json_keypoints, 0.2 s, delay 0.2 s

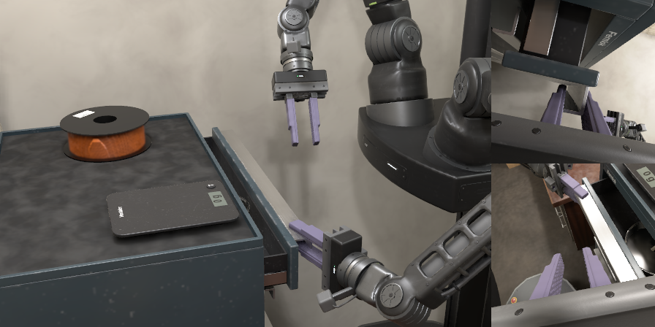R 373 49 170, 11 63 -77, 99 -16 0, 32. L 456 245 64, 32 -95 0, 0 0 100, 24. Camera 815 1257 665, -23 -89 -39, -97 26 -2
{"right": {"points": [359.8, -26.9, 261.9, 347.0, 53.3, 169.9, 398.3, 45.0, 170.1]}, "left": {"points": [417.2, 358.1, 64.0, 456.1, 244.6, 86.0, 456.2, 244.6, 42.1]}}

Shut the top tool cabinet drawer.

{"right": {"points": [360.5, -26.5, 261.7, 347.7, 53.8, 169.7, 398.9, 45.5, 169.9]}, "left": {"points": [473.8, 357.7, 63.2, 514.8, 244.9, 73.1, 514.8, 244.9, 53.1]}}
